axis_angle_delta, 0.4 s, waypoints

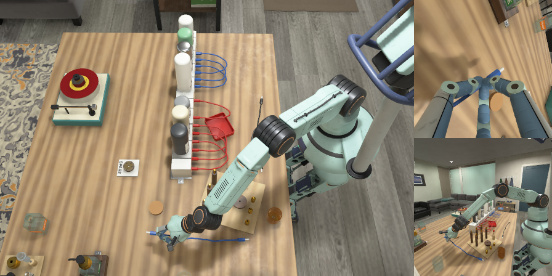R 638 426 87, 68 1 -74, 38 -86 34, 0, tips 0 -7 146, 4 2 141, -7 6 146. Base. Camera 462 810 1469, 1 -50 -87, -100 0 0

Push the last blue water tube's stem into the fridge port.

position: 2.4 -7.6 11.8; rotation: -0.01 -0.13 -0.99 9.1; thumb: 0.0 1.3 -0.8; index: -0.6 -0.3 -0.3; middle: 1.5 -1.0 -1.2
base: 0.0 0.0 0.0
